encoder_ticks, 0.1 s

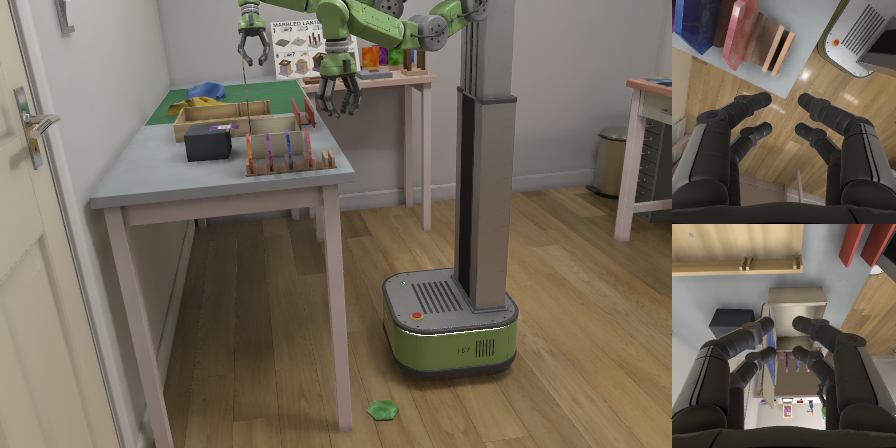R joints 4 30 61 16 152 139 -52, 629 -132 1142, -2 41 -91, -100 -6 0, 18, tips 18 -17 147, 18 17 147, -18 17 147, -18 -17 147. L joints 27 -36 91 57 59 -146 60, 398 362 1050, 0 0 -100, -88 -48 0, 26, tips 18 21 146, 18 -21 147, -18 -21 146, -18 21 146. Torso joints 838. Base. Camera 538 1904 1357, -7 -92 -38, -99 9 -6
2091,2389,2745,2226,3781,3625,1453,18,18,-17,147,18,17,147,-18,17,147,-18,-17,147,2360,1643,3080,2695,2718,382,2733,26,18,21,146,18,-21,147,-18,-21,146,-18,21,146,838,0,0,2048

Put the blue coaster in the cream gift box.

2091,2392,2741,2226,3782,3623,1453,18,18,-17,147,18,17,147,-18,16,146,-18,-17,147,2298,1803,2996,2607,2693,412,2657,28,18,22,146,18,-22,147,-18,-22,146,-18,22,146,838,0,0,2048
